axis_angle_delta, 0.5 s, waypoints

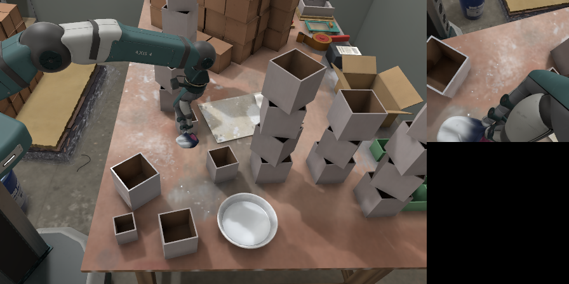R 478 440 1015, 40 -46 -79, -71 39 -58, 0, tips 12 37 124, 23 45 124, 5 49 126. Base. Camera 780 -154 1709, -23 63 -74, 91 42 8

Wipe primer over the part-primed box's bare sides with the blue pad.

position: -1.0 -0.2 -0.8; rotation: -0.02 -0.23 -0.97 7.3; thumb: 0.5 1.6 -0.6; index: -0.4 -0.8 -0.3; middle: 0.0 -0.7 -0.4
base: 0.0 0.0 0.0
